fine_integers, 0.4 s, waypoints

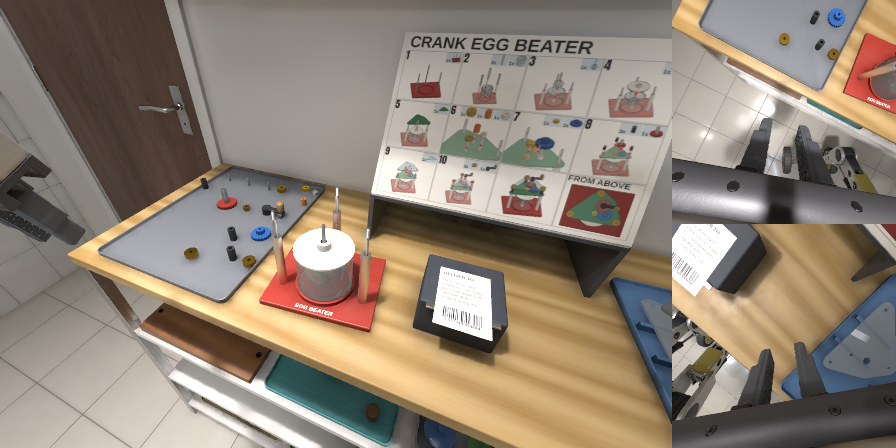R 307 -375 174, 17 10 -98, 52 -85 0, 24. L 375 299 228, 33 -6 -94, -17 -99 0, 27. Base. Camera 127 -2 419, 80 -2 -60, -2 -100 0
30699,-37497,17431,-29598,-8327,-2957,2428,37547,29923,22784,30534,-2591,5326,2719,0,0,0

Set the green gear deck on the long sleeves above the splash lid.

28302,-47020,15429,-28449,-11065,-3004,2428,37564,29928,22800,30544,-2591,5327,2719,0,-1,-2
